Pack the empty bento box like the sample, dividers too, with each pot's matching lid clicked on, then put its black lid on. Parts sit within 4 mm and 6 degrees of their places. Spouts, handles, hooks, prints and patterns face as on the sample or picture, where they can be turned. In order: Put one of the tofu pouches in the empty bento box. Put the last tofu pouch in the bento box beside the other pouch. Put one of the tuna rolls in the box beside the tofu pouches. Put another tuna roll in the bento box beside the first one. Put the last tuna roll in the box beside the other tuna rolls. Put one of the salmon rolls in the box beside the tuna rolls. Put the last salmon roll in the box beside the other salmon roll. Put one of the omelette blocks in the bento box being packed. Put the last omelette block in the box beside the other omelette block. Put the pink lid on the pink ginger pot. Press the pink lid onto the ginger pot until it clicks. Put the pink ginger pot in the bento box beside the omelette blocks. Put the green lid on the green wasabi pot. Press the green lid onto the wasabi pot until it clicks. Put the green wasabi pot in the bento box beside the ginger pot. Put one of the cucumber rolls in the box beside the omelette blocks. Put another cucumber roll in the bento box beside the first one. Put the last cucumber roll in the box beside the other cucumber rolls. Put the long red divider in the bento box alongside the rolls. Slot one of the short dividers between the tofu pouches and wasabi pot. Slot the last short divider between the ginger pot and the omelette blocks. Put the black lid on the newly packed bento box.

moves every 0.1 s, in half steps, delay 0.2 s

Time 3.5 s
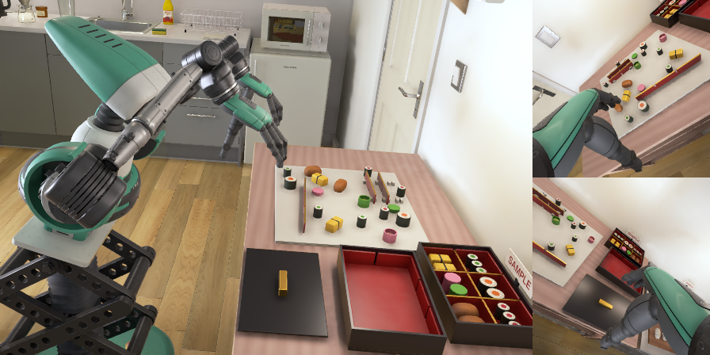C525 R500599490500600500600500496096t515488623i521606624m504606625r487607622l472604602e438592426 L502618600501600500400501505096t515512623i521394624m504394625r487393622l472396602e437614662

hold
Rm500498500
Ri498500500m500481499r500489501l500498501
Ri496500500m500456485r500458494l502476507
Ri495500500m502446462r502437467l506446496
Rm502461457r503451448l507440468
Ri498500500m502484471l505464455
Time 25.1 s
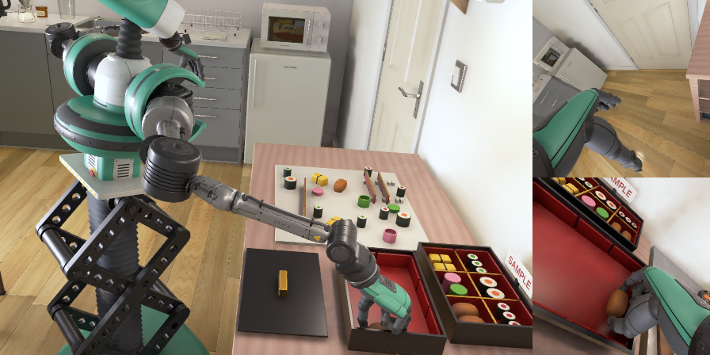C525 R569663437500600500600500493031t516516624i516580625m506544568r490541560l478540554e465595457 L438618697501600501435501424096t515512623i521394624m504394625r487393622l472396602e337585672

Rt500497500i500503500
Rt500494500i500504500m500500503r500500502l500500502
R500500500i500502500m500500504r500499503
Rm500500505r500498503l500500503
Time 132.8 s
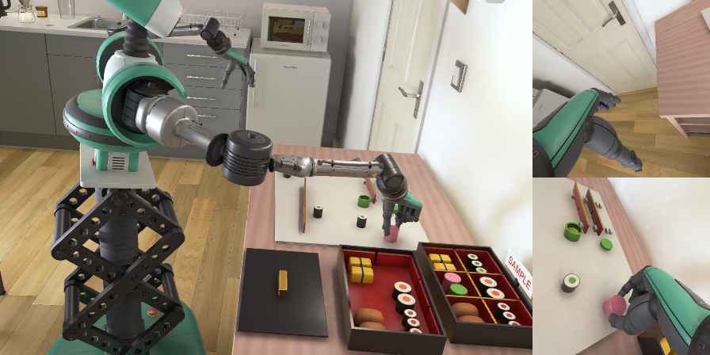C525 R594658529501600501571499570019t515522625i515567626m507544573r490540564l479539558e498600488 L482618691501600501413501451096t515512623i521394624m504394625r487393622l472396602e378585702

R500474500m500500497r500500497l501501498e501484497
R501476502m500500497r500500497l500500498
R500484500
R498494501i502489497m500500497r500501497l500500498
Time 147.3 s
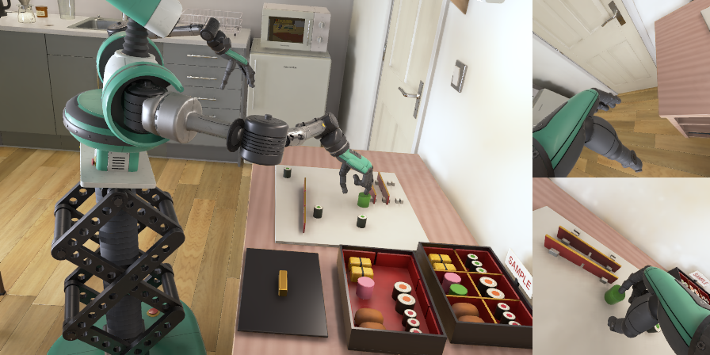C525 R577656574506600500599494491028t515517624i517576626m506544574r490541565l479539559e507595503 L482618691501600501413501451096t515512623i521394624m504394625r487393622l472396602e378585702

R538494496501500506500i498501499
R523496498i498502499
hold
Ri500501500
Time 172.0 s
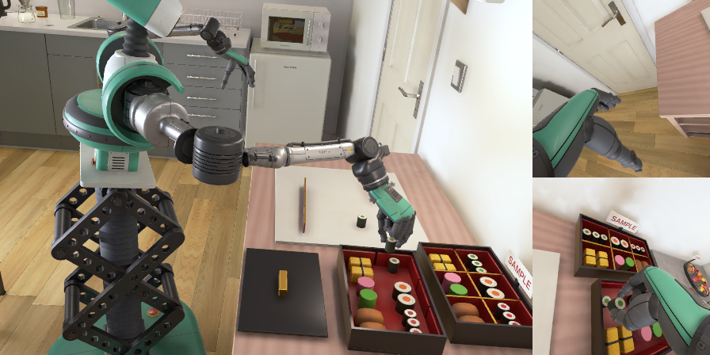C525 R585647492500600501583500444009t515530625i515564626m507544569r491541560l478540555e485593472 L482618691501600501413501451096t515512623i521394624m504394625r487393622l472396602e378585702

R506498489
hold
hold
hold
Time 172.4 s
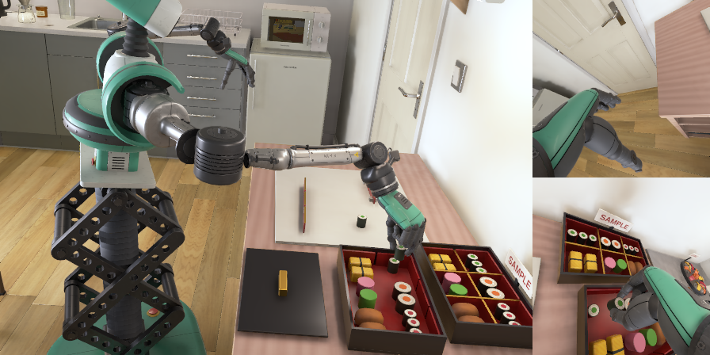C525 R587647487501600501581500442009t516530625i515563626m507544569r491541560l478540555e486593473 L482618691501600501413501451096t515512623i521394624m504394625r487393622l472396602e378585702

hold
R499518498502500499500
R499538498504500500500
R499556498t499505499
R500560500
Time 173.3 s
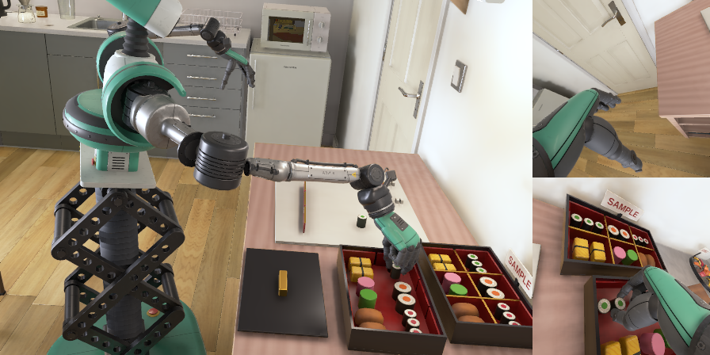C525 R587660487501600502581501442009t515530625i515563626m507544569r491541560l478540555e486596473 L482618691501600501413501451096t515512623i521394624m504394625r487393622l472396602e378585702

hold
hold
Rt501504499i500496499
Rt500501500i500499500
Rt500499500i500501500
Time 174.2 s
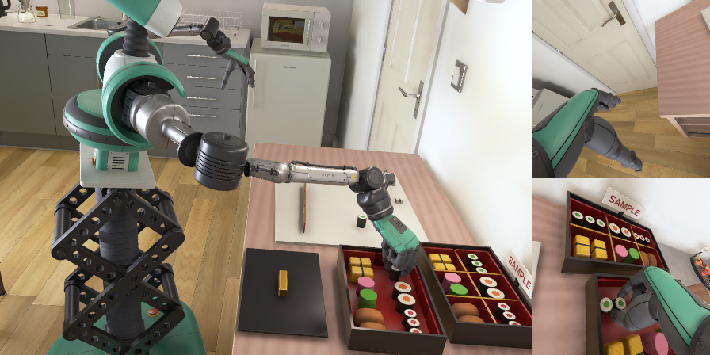C525 R587661487501600502581501442011t515529625i515565626m507544569r491541560l478540555e486597474 L482618691501600501413501451096t515512623i521394624m504394625r487393622l472396602e378585702

Ri500503500m500500502r500500502l500500502
Rt501498500m500499503r500499504l500499503
Rm500499503
R500496500m499500502
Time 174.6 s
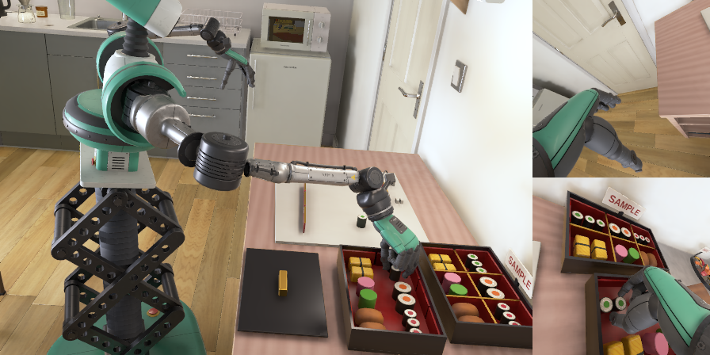C525 R587661487501600502581501442018t515524625i515569626m507544570r491541562l478540557e486597474 L482618691501600501413501451096t515512623i521394624m504394625r487393622l472396602e378585702

R500482500m499500502r500500502l501500501
R500464504500498500500m500501502
R495448527500496500500
R490444555500496500500t500501500
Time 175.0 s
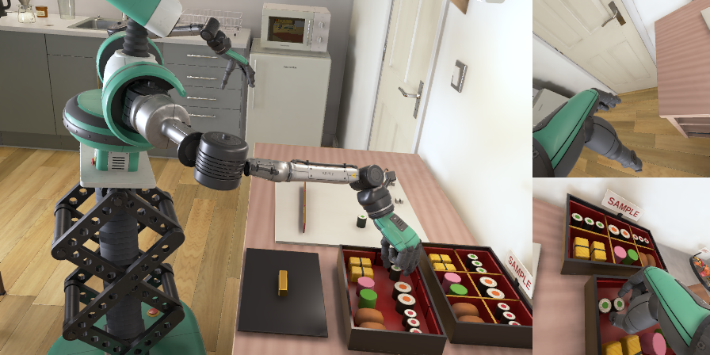C525 R587659487501600502581501442017t515524625i515569626m506543573r491540565l479539559e486596473 L482618691501600501413501451096t515512623i521394624m504394625r487393622l472396602e378585702

R486464584500494500500
R482492605500490500500e518494516
R482506614498490501500
R482506614498490501500
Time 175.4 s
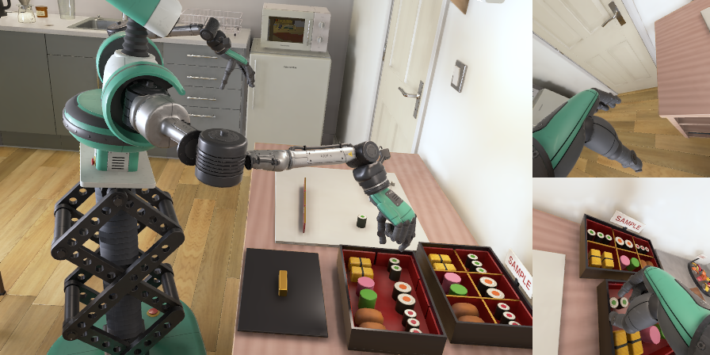C525 R585650500501600502584501445017t515524625i515569626m507544574r491540566l479539559e486595473 L482618691501600501413501451096t515512623i521394624m504394625r487393622l472396602e378585702

R480510615498490501500
R479508613500490500500
R481506608500490500500
R483504598500490500500e531500539
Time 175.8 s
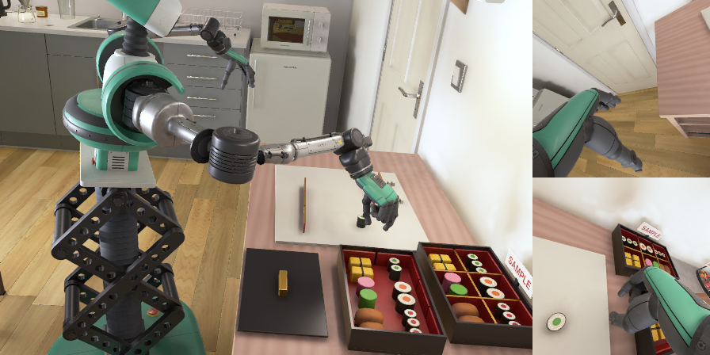C525 R581652524501600501588500452017t515525625i515569626m507544574r491540566l479539559e492595479 L482618691501600501413501451096t515512623i521394624m504394625r487393622l472396602e378584702

R488504574
R491502548500496500500
R495500522
hold
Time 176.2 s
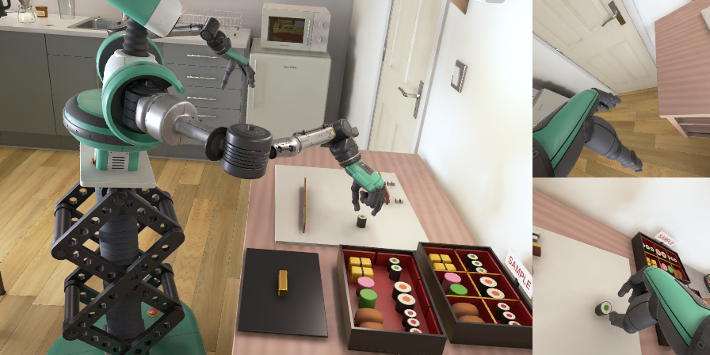C525 R578653542501600500590500456017t515525625i515569626m507544574r491540566l479539559e498596487 L482618691501600501413501451096t515512623i521394624m504394625r487393622l472396602e378585702

hold
hold
R500518500t500499500i500501500
R500536500t500497500i500503500
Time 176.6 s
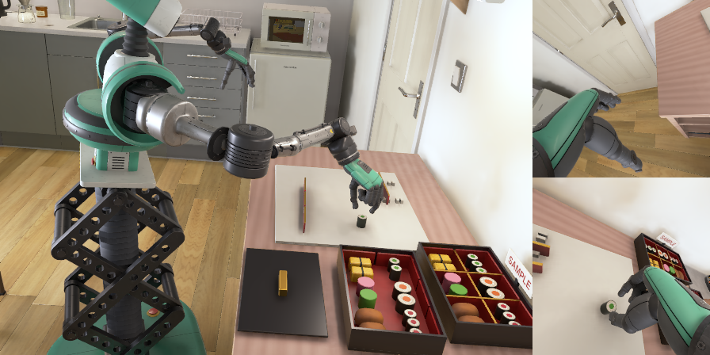C525 R577653544501600501590500457017t515525625i515569626m507544574r491540566l479539559e499596488 L482618691501600501413501451096t515512623i521394624m504394625r487393622l472396602e378585702

R500540500
R502532499
R500518500
R500506500
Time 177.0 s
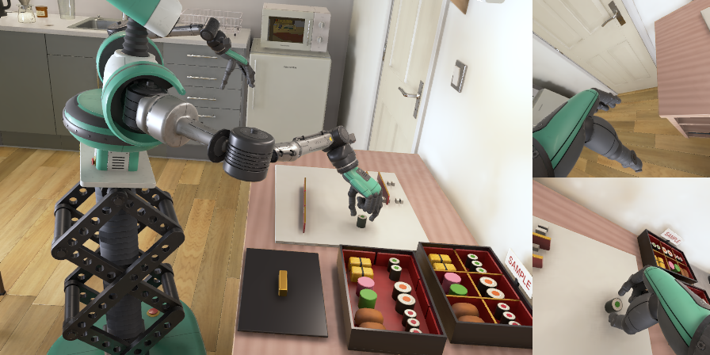C525 R577659544501600501590500457021t515522625i516572626m507544574r491540566l479539559e499598489 L482618691501600501413501451096t515512623i521394624m504394625r487393622l472396602e378585702

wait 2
Rt500508499i500494499
hold
Ri500495500
Rt500504500i500496500
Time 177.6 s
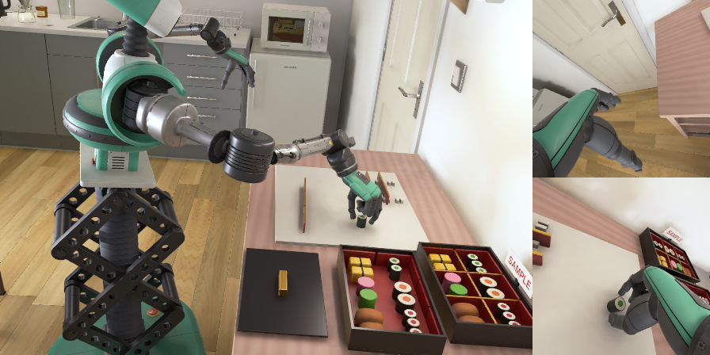C525 R577661544501600501590500457019t515523625i515571626m507544574r491540566l479539559e499599489 L482618691501600501413501451096t515512623i521394624m504394625r487393622l472396602e378585702

Ri500496500
Rt499500500i500498500
Rt500503499i500496499m500500498r499501498l500500499
Rm500500497r499500497l500500498
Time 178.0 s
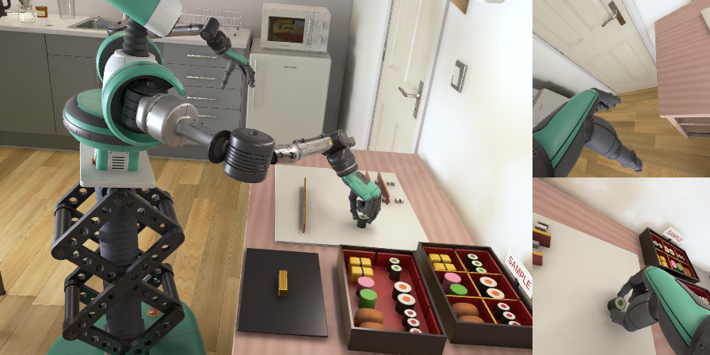C525 R577661544501600501590500457011t515529625i515566626m507544574r491540566l479539559e499599489 L482618691501600501413501451096t515512623i521394624m504394625r487393622l472396602e378585702

R500492500t500505499i500495499m500500497r500500497l500500497
R500476500m500500497r500500497
R500458487t501505499m500500497r500501498l500501498
R505448463501502502500
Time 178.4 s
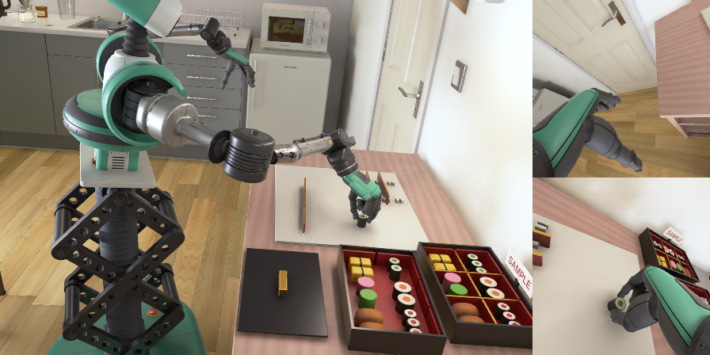C525 R577660544501600501590500457010t515529624i515565625m507544571r490540563l479539557e499599489 L482618691501600501413501451096t515512623i521394624m504394625r487393622l472396602e378585702

R509454434501506502500r500501499
R514468410500508500500e471482461
R514482397500508500500e468486460
R516486391500508500500e466488460
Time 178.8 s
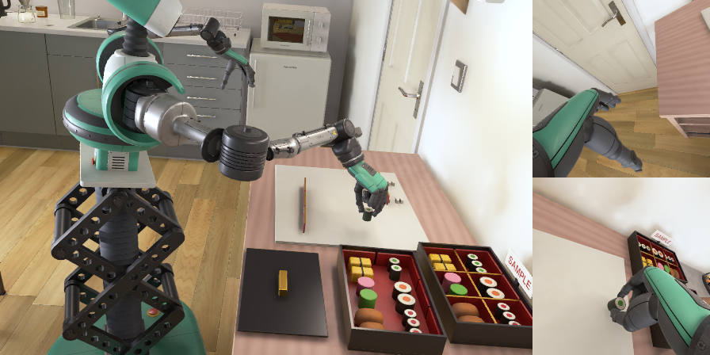C525 R579650534500600501589500455009t515530624i515564625m507544569r490541561l478540555e497596485 L482618691501600501413501451096t515512623i521394624m504394625r487393622l472396602e378585702

R516486391500508500500
R516486391500510500500
R516486391500510500500
R514486392499508498500
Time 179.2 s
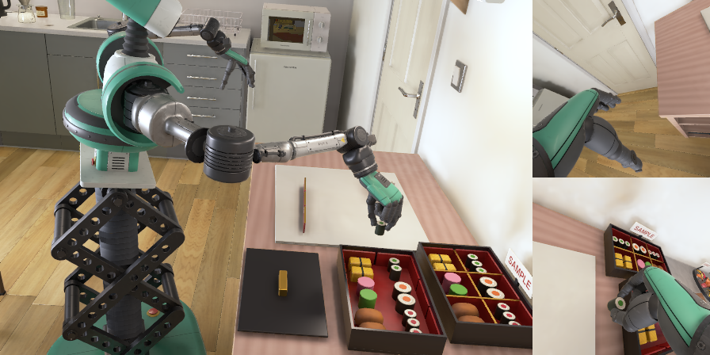C525 R582647512500600501586500450009t515530624i515564625m507544569r490541561l478540555e490594477 L482618691501600501413501451096t515512623i521394624m504394625r487393622l472396602e378585702

R514488397499508498500
R513492404498508501500
R513500423498506501500
R508508450499504498500
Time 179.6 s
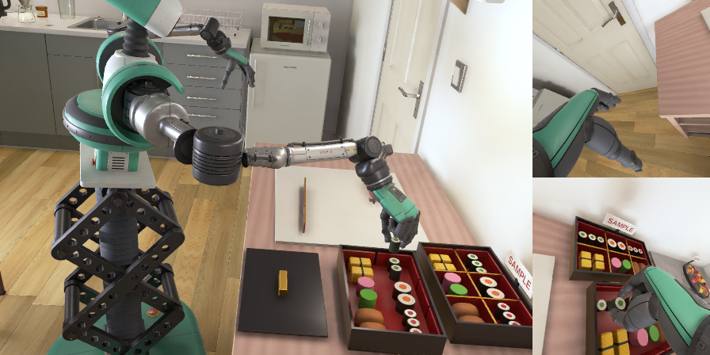C525 R586645489501600501583500444009t515530624i515564625m507544569r490541561l478540555e485593472 L482618691501600501413501451096t515512623i521394624m504394625r487393622l472396602e378585702

R504512476
R500506491
hold
Rt500504499
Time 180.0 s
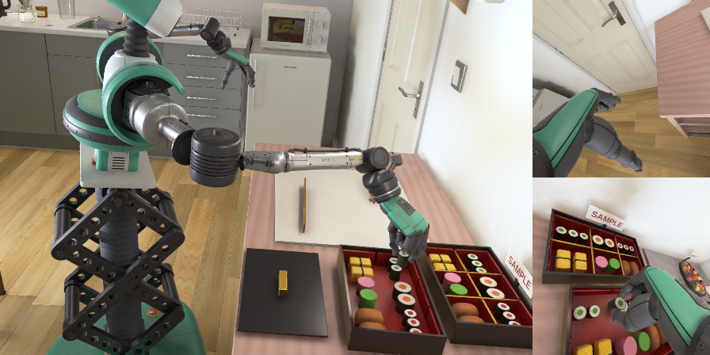C525 R587647480501600501582500442009t515530624i515564625m507544569r490541561l478540555e484593471 L482618691501600501413501451096t515512623i521394624m504394625r487393622l472396602e378585702

hold
R498510501
R498528501502500499500
R497546499504500498500
R499558498
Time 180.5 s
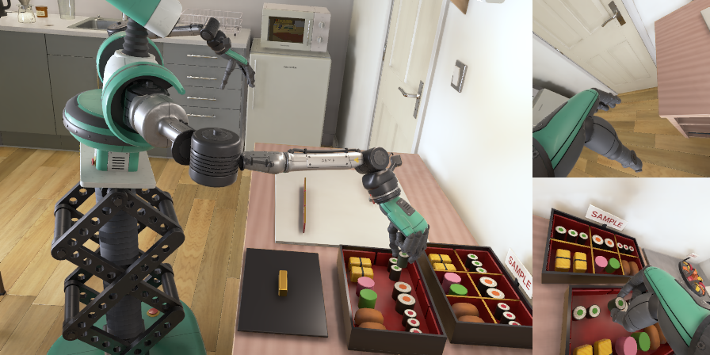C525 R587647480501600501582499442009t515530624i515564625m507544569r490541561l478540555e484594471 L482618691501600501413501451096t515512623i521394624m504394625r487393622l472396602e378585702

R499556498
R501540502
R501520502e503498503
hold
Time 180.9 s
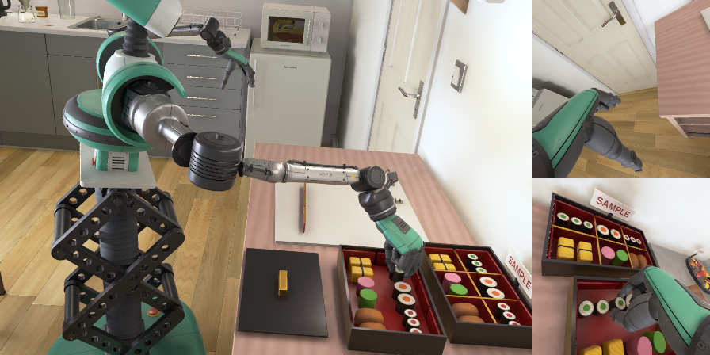C525 R587658480502600502582500442009t515530624i515564625m507544569r490541561l478540555e484596471 L482618691501600501413501451096t515512623i521394624m504394625r487393622l472396602e378585702

hold
hold
hold
Rt500502500i501498500
Rt500501500i500501500
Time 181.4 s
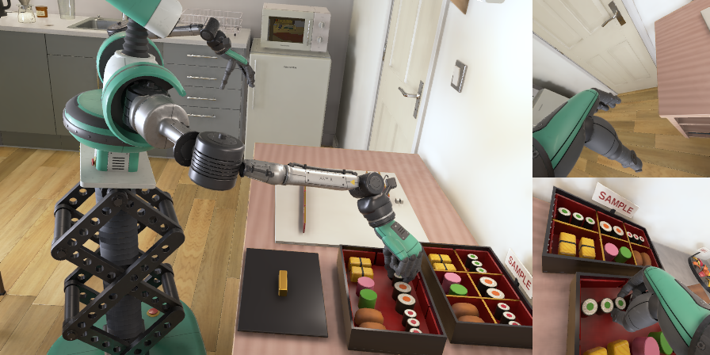C525 R587661480502600502582500442009t515530624i515564625m507544569r490541561l478540555e484596472 L482618691501600501413501451096t515512623i521394624m504394625r487393622l472396602e378585702

Rt500499500
Rt500498500i500502500
Rt500497500i500502500
Rt500497500i500503500
Rt500497500m500500502r500500502l500500501
Rm500499503l500499502
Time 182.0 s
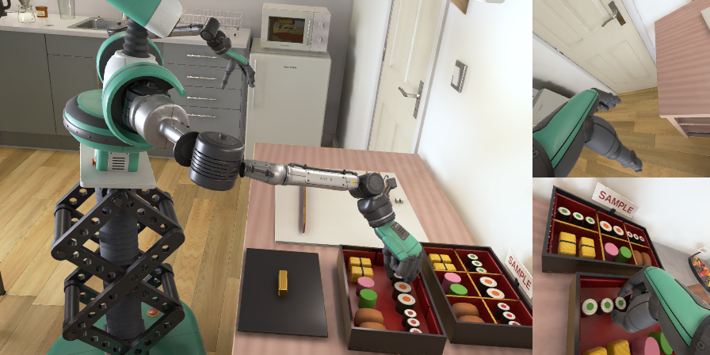C525 R587661480502600502582500442014t515527624i515568626m507544569r490541561l478540555e484596472 L482618691501600501413501451096t515512623i521394624m504394625r487393622l472396602e378585702

Rm500499503r500500502l501499503
R500500500t500499500m500500502r500500502l501499503
R500490500m499500502r500500502l500500502
R500474500r500500502l500500501
R492454512500498500500m500501502
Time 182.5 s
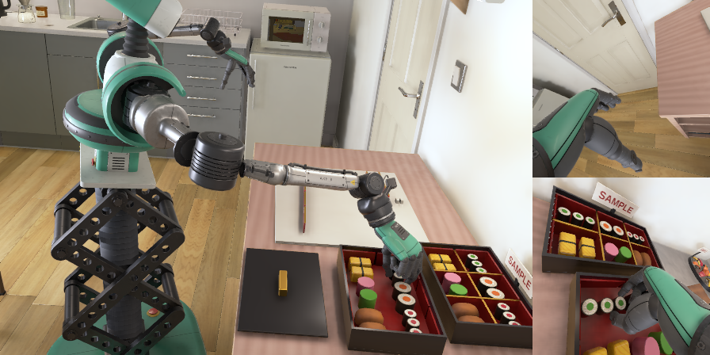C525 R587661480502600502582500442016t515525624i515569626m507543572r490541564l479539558e484596472 L482618691501600501413501451096t515512623i521394624m504394625r487393622l472396602e378585702

R479444536499494498500r500499501
R463452563499490498500
R452476586497486499500
R444498598498484501500
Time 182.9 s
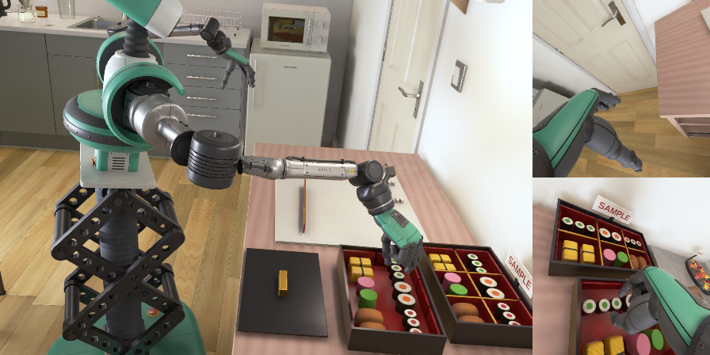C525 R585653483502600502583499444017t515525624i515569626m506544574r490541566l479539559e482594470 L482618691501600501413501451096t515512623i521394624m504394625r487393622l472396602e378585702

R443506601498484501500
R442506604500484500500
R442504604499484498500
R442504604499484498500
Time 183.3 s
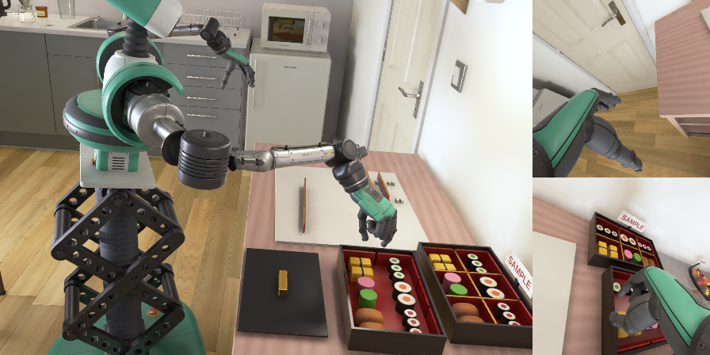C525 R574650503503600500588498453017t515525624i515569626m507544574r490540566l479539559e479593468 L482618691501600501413501451096t515512623i521394624m504394625r487393622l472396602e378585702

R444504603500482500500e517500512
R444504603500482500500e524498518
R443504601499484498500
R441506602497484499500
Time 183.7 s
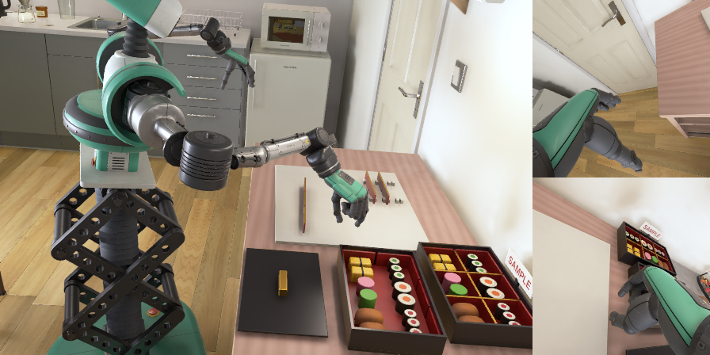C525 R562651524504600500593496464017t515525624i515569626m507544574r490540566l479539559e480594469 L482618691501600501413501451096t515512623i521394624m504394625r487393622l472396602e378585702

R443504601500484500500
R445504600500484500500
R447504595499484498500e544506543
R456502577499486498500e536506541
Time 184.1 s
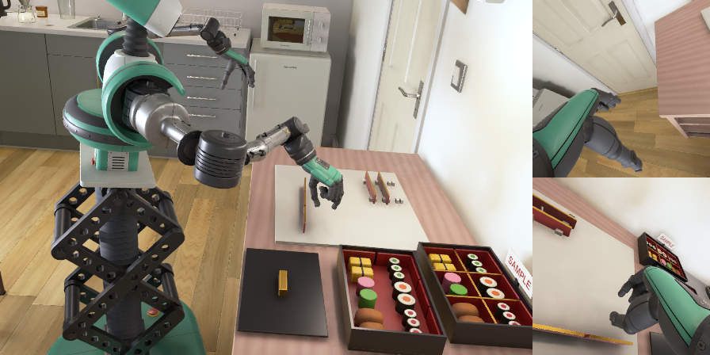C525 R550652546506600499597494475017t515525624i515569626m507544574r490540566l479539559e487596474 L482618691501600501413501451096t515512623i521394624m504394625r487393622l472396602e378585702

R470502554500490500500e525506530
R483502530
R492502512500498500500
hold
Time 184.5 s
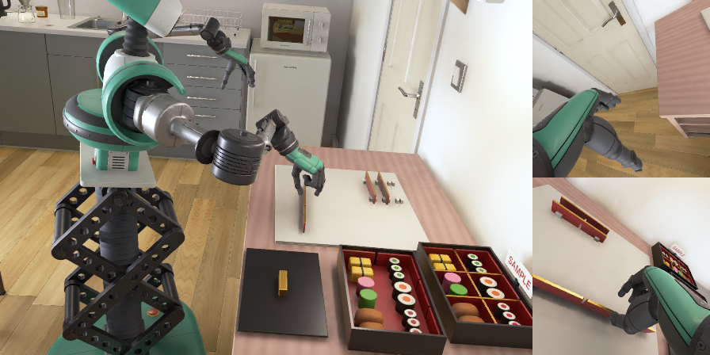C525 R541653562507600499599493484017t515525624i515569626m507544574r490540566l479539559e494597482 L482618691501600501413501451096t515512623i521394624m504394625r487393622l472396602e378584702

hold
hold
R499518498t500505500i500494500
R499536498
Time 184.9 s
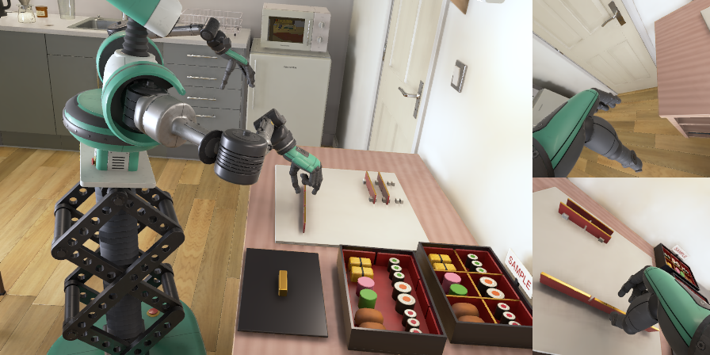C525 R540653563507600499599493485017t515525624i515569626m507544574r490540566l479539559e495598483 L482618691501600501413501451096t515512623i521394624m504394625r487393622l472396602e378585702

R500542500i500494500
R500534500t500504500i500496500
R500520500t500504500
Rt501503499i501494498m500500499r500500499
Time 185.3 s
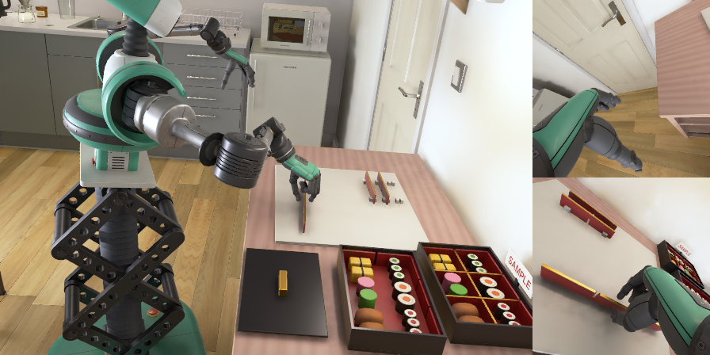C525 R540660563507600499599493485009t515530624i515563626m507544574r490540566l479539559e495600484 L482618691501600501413501451096t515512623i521394624m504394625r487393622l472396602e378585702

Rt500501500i500499500m500499500r499500500
hold
Rt500500501i500500501r500500501
Rt500504500i501495500
Rt500505500i501494500
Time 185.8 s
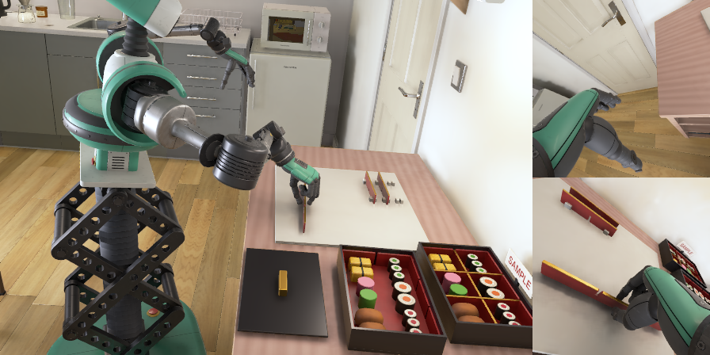C525 R540662563507600499599493485004t515533624i516560626m507543574r490540566l479539559e495601484 L482618691501600501413501451096t515512623i521394624m504394625r487393622l472396602e378585702

Rt500505500i501494500
Rt500505500i501494499
Rt500505500i500496499
Rt500503498i500495498r500500499
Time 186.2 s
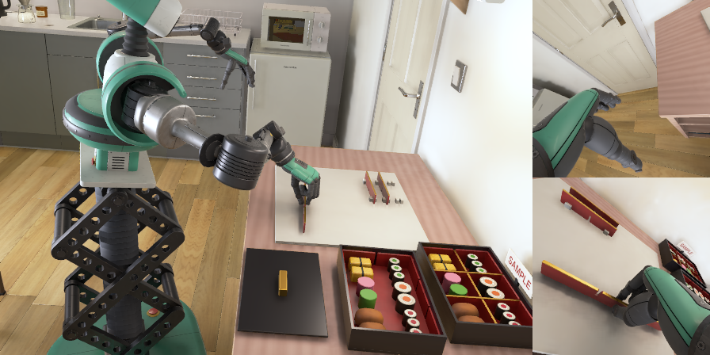C525 R540662563507600499599493485000t515537625i517554626m507543574r490540566l479539559e495601484 L482618691501600501413501451096t515512623i521394624m504394625r487393622l472396602e378585702

Rt500507497i501491497m500500497r500500497l500500498
R500498500t501508496i502490496l501500497
R500482500t501509497m500500497r500500497
R502464495i501492497m500500497r500500497l501501498
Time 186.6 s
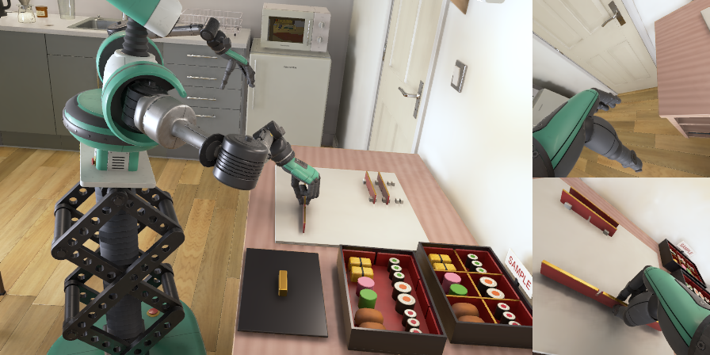C525 R540662563507600499599493485000t515538624i516552626m507543573r490540564l479539558e495601484 L482618691501600501413501451096t515512623i521394624m504394625r487393622l472396602e378585702

R509446476m500500497r500500497l500500498
R518440452m500500497r500500497l500500498
R528454423
R534478403m500500497r500501497l500501498
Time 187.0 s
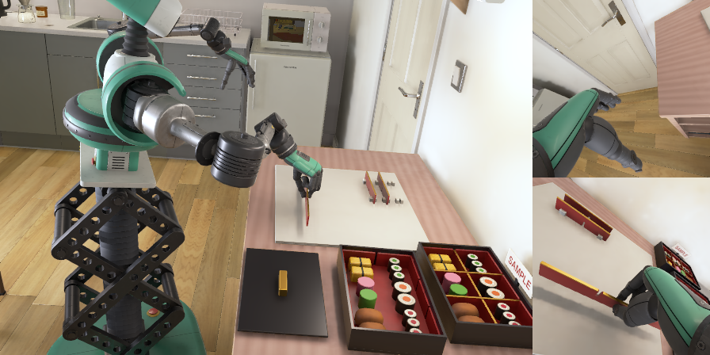C525 R541653560507600499599493485000t515538624i516553625m507543569r490540561l479540555e494599482 L482618691501600501413501451096t515512623i521394624m504394625r487393622l472396602e378585702

R538490392
R540492391m500500497l500501498
R541492393502500499500m500501498r500501498
R539494394
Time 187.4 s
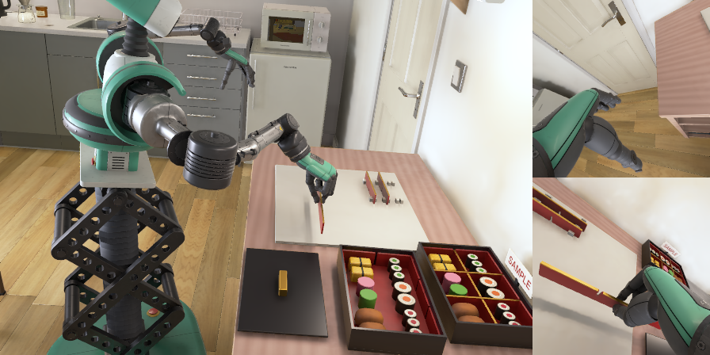C525 R548649540507600500599493485000t515538624i516553626m507543566r490541558l478541553e482594470 L482618691501600501413501451096t515512623i521394624m504394625r487393622l472396602e378585702

R538494392
R538492392m500501499r499502499l500501499
R540492391
R541492393
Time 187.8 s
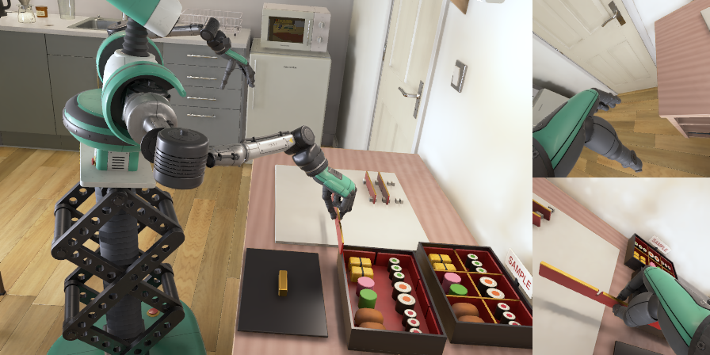C525 R557647518507600501599493485000t515538624i516553626m507544564r490541556l478541552e469591462 L482618691501600501413501451096t515512623i521394624m504394625r487393622l472396602e378585702

R539494394
R538494392e486502493
R538492392502500499500e494504496
R539492394e504504498
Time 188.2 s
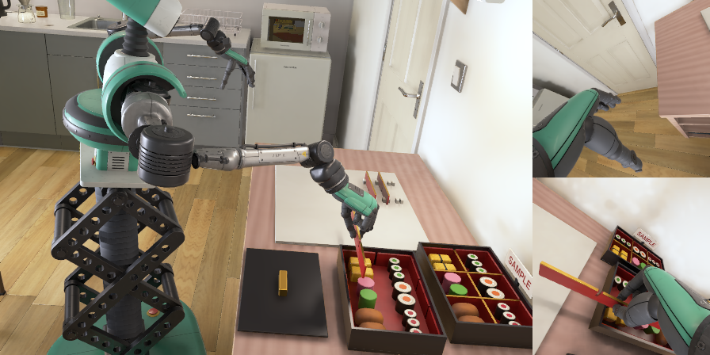C525 R566646495507600501599493485000t515538624i516553626m507545563r490543556l478542551e463589459 L482618691501600501413501451096t515512623i521394624m504394625r487393622l472396602e378585702

R537492399e510500502
R531500411e516502506
R523508436
R514516463
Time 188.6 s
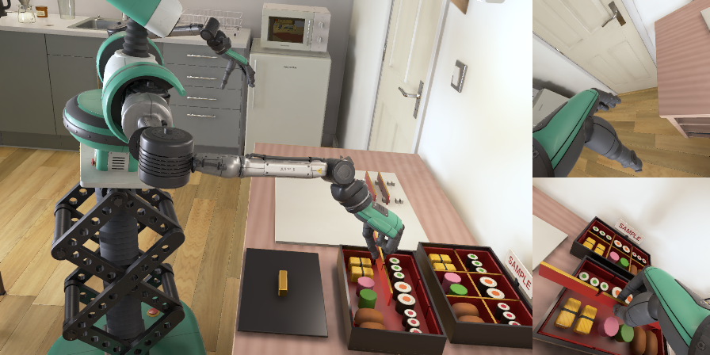C525 R574645473507600502599493485000t515538624i516553626m507545563r490543556l478542551e463590459 L482618691501600501413501451096t515512623i521394624m504394625r487393622l472396602e378585702

R506512484
hold
hold
hold
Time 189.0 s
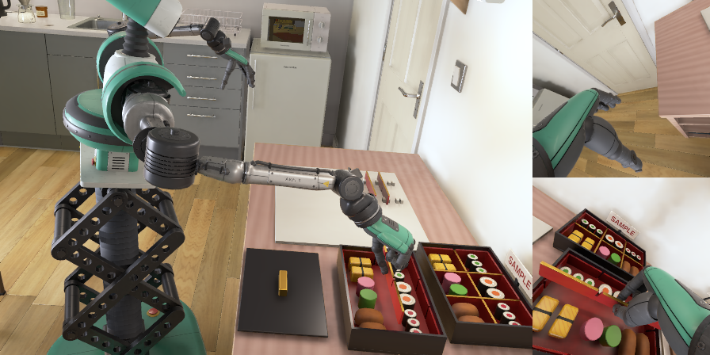C525 R577647466508600502599493485000t515538624i516553626m507545563r490543556l478542551e465591460 L482618691501600501413501451096t515512623i521394624m504394625r487393622l472396602e378585702

hold
R498508496499502498500
R499516494499502494500
R499518494
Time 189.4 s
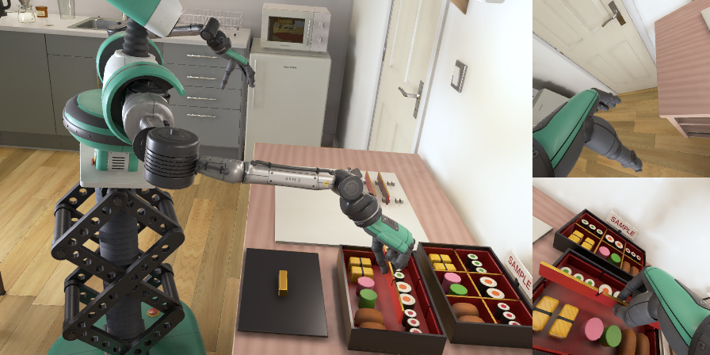C525 R577647466508600502599492485000t515538624i516553626m507545563r490543556l478542551e465591460 L482618691501600501413501451096t515512623i521394624m504394625r487393622l472396602e378585702

R497514495
R498510496
R499508498
R499506498498500501500
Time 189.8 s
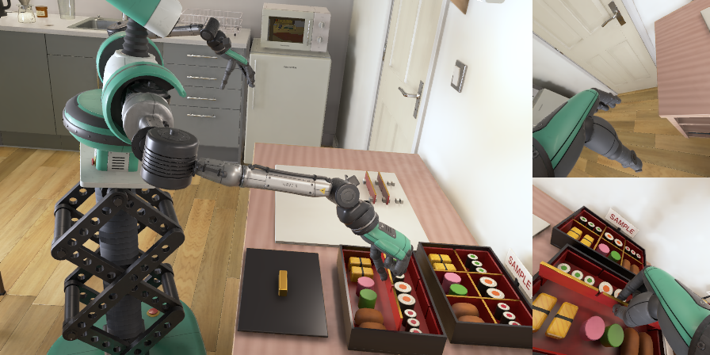C525 R576651465510599501598490484000t515538624i516553626m507545563r490543556l478542551e464591460 L482618691501600501413501451096t515512623i521394624m504394625r487393622l472396602e378585702

hold
hold
hold
R503500501
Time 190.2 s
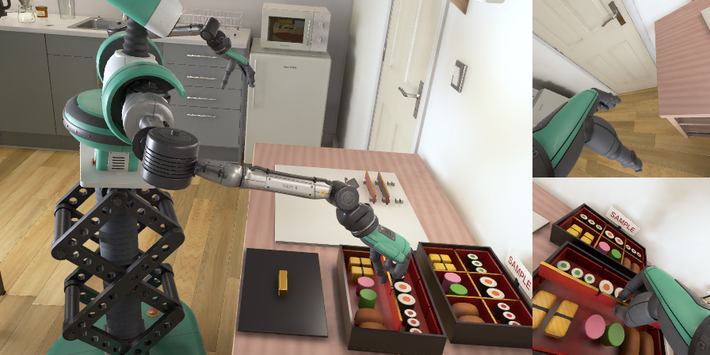C525 R576652464510599500598490484000t515538624i516553626m507545563r490543556l478542551e464591460 L482618691501600501413501451096t515512623i521394624m504394625r487393622l472396602e378585702

R503502501
R498504501
R495504503
R498504501
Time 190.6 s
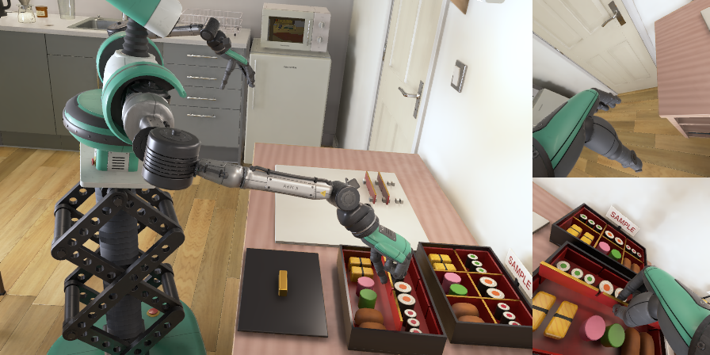C525 R577652465510599500598490484000t515538624i516553626m507545563r490543556l478542551e465591460 L482618691501600501413501451096t515512623i521394624m504394625r487393622l472396602e378585702

R504504500499502498500
R502506499497502499500
R496506502
R496508502498500501500
